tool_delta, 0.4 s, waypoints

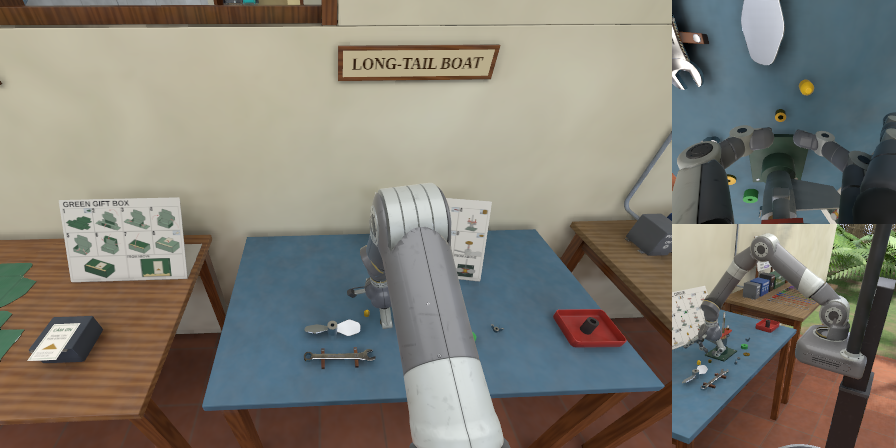R 156 873 628, 15 99 7, -5 -7 100, 23, tips 0 -25 158, 30 124 157, 0 22 160, -30 125 157. Base. Camera 927, 0 63 78, 100 0 0

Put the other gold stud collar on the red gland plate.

R506496542500500500499t500500500i500499501m500500500r500500500 B500500500
